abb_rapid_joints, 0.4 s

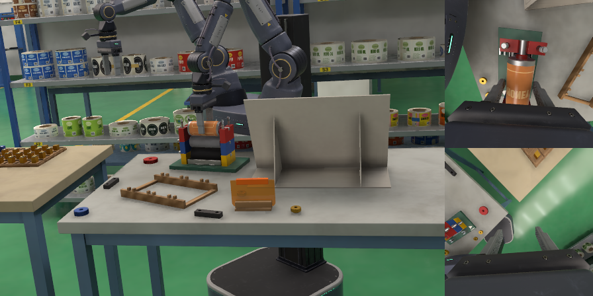R joints 33 13 24 90 -26 76 -4, 427 -375 321, 0 0 -100, 0 -100 0, 70. L joints -67 47 -48 124 28 34 119, 332 62 139, 0 0 -100, 89 47 0, 61. Torso joints 595. Base. Camera 1451 1573 565, -60 -76 -26, -77 63 -8
T_ROB_R: MoveAbsJ [33.4,12.9,24.5,90.1,-26.0,75.8,-3.7], vmax, fine, tool0;
T_ROB_R: g_MoveTo 70.3;
T_ROB_L: MoveAbsJ [-66.5,46.5,-48.1,124.0,27.9,33.9,119.0], vmax, fine, tool0;
T_ROB_L: g_MoveTo 60.6;
Set_torso [595.1];
Set_base [0.0,0.0,0.0];

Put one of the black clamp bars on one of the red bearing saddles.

T_ROB_R: MoveAbsJ [33.4,13.1,24.5,90.0,-26.0,75.9,-3.7], vmax, fine, tool0;
T_ROB_L: MoveAbsJ [-72.0,41.8,-56.5,114.5,22.1,48.0,124.1], vmax, fine, tool0;
T_ROB_L: g_MoveTo 95.6;
Set_base [0.1,0.0,0.0];
